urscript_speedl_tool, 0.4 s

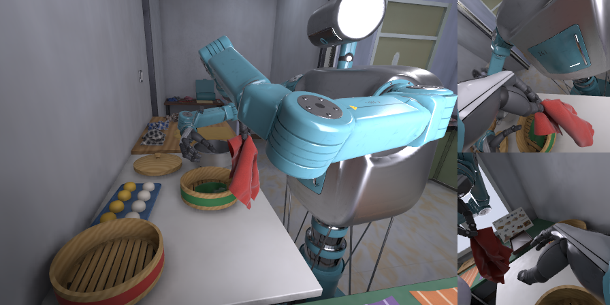R -69 268 691, 77 38 -52, -56 0 -83, 62, tips 15 9 124, 21 85 126, 4 85 125. L 53 172 600, 2 100 3, -57 4 -82, 0, tips 17 -39 125, 21 -50 126, 5 -46 125. Base. Camera 1274, 1 36 93, 100 -3 0

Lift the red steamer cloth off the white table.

speedl(in_tool([0.017, 0.016, 0.023, 0.11, 0.04, -0.04]), a=5) # right
rq_move(61) # right
set_thumb([0.000, -0.014, 0.000]) # right
set_index([0.000, 0.015, 0.000]) # right
set_middle([0.000, 0.015, 0.000]) # right
speedl(in_tool([0.000, 0.000, 0.000, 0.00, 0.01, 0.20]), a=5) # left
rq_move(255) # left
set_thumb([0.000, 0.000, 0.000]) # left
set_index([0.000, 0.000, 0.000]) # left
set_middle([0.000, 0.000, 0.000]) # left
set_base([0.000, 0.000, 0.000])
